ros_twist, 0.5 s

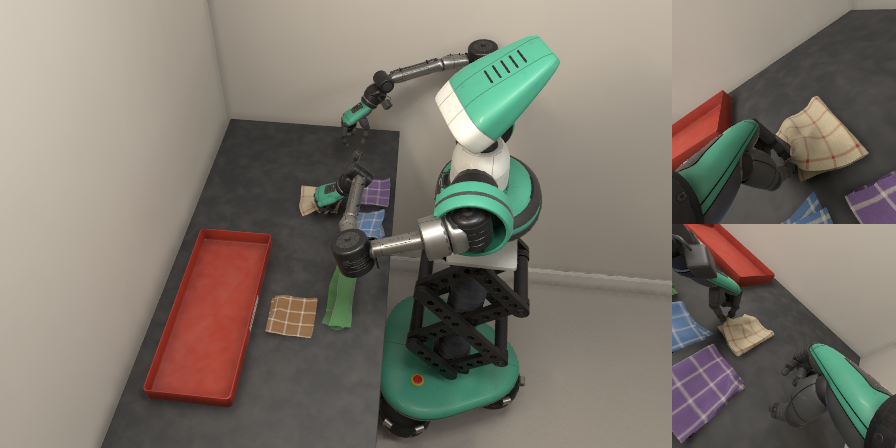R 414 -294 976, -8 12 -99, 90 43 -2, 25, tips 15 19 124, 16 75 125, 6 44 75, -10 40 66, -21 39 59. L 454 -62 885, -1 -14 -99, -100 -9 2, 0, tips 16 -39 124, 18 -53 124, 7 -45 63, -10 -43 56, -22 -42 51. Base. Camera 150 1209 2229, 15 -66 -74, -98 -21 0

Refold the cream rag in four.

right_twist: {linear: {x: 0.000, y: 0.000, z: 0.000}, angular: {x: 0.00, y: 0.00, z: 0.00}}
right_gripper: {position: 0.026}
right_thumb: {thumb_x: 0.000, thumb_y: 0.000, thumb_z: 0.000}
right_index: {index_x: 0.000, index_y: 0.000, index_z: 0.000}
right_middle: {middle_x: 0.000, middle_y: 0.000, middle_z: 0.000}
right_ring: {ring_x: 0.000, ring_y: 0.000, ring_z: 0.000}
right_little: {little_x: 0.000, little_y: 0.000, little_z: 0.000}
left_twist: {linear: {x: 0.014, y: -0.048, z: 0.092}, angular: {x: 0.00, y: 0.00, z: 0.00}}
left_gripper: {position: 0.000}
left_thumb: {thumb_x: 0.000, thumb_y: 0.000, thumb_z: 0.000}
left_index: {index_x: 0.000, index_y: 0.000, index_z: 0.000}
left_middle: {middle_x: 0.000, middle_y: 0.000, middle_z: 0.000}
left_ring: {ring_x: 0.000, ring_y: 0.000, ring_z: 0.000}
left_little: {little_x: 0.000, little_y: 0.000, little_z: 0.000}
cmd_vel: {linear: {x: 0.000, y: 0.000}, angular: {z: 0.000}}
